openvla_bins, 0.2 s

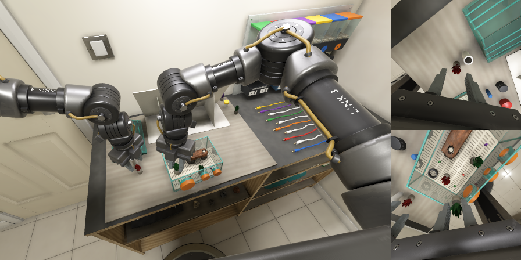R -64 124 561, -6 78 63, 94 25 -22, 24. L -229 125 626, 0 66 75, 44 -67 60, 41. Base. Head -9 49. Camera 1463, 0 -66 -75

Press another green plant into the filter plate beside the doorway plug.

127 147 150 128 128 128 2 128 139 141 128 128 128 96 128 128 128 128 128
